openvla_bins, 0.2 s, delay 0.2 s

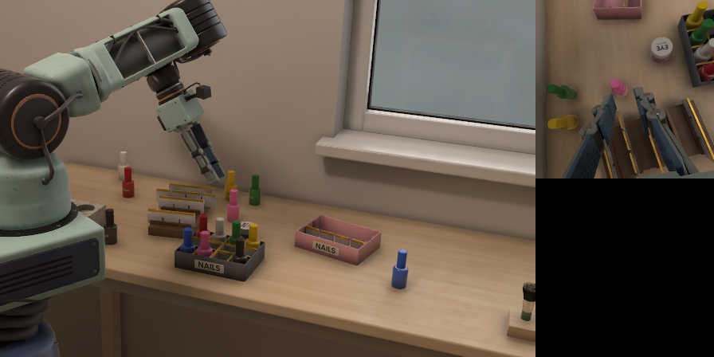R -120 -15 1555, 46 87 18, -24 32 -92, 30. Camera 637, 4 -94 -34

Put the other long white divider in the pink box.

113 134 138 128 122 126 55
